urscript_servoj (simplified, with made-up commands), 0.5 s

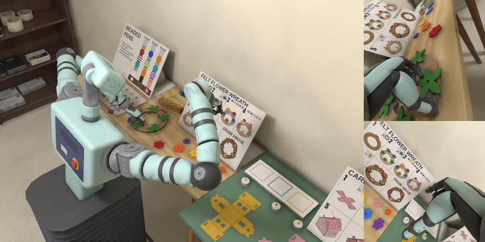R joints 94 97 -38 123 132 -112 90, 436 -281 360, 0 0 -100, 100 0 0, 61, tips 13 -11 103, 13 89 104, 5 37 63. L joints 77 90 -98 134 51 -22 38, 390 208 10, 4 -6 -100, -58 81 -7, 23, tips 13 -14 90, 14 -62 92, 5 -36 59. Torso joints 174. Base. Camera -312 -992 1253, 48 57 -66, 77 -64 0
right: servoj([1.6474, 1.6942, -0.6661, 2.1478, 2.3082, -1.9576, 1.5736])
right: rq_move(63)
right: set_thumb([0.013, -0.011, 0.103])
right: set_index([0.013, 0.089, 0.104])
right: set_middle([0.005, 0.037, 0.063])
left: servoj([1.3506, 1.5762, -1.7030, 2.3463, 0.8815, -0.3878, 0.6649])
left: rq_move(184)
left: set_thumb([0.013, -0.014, 0.090])
left: set_index([0.014, -0.062, 0.092])
left: set_middle([0.005, -0.036, 0.059])
set_torso([0.174])
set_base([0.000, 0.000, 0.0000])

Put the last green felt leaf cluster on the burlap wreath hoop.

right: servoj([1.6469, 1.6950, -0.6658, 2.1478, 2.3082, -1.9568, 1.5727])
right: set_thumb([0.013, -0.010, 0.103])
right: set_index([0.014, 0.089, 0.104])
left: servoj([1.4196, 1.5953, -1.7199, 2.3757, 0.9701, -0.4122, 0.6313])
left: rq_move(152)
left: set_thumb([0.013, -0.007, 0.092])
left: set_index([0.013, -0.070, 0.092])
left: set_middle([0.005, -0.036, 0.060])
set_base([0.000, 0.000, -0.0002])
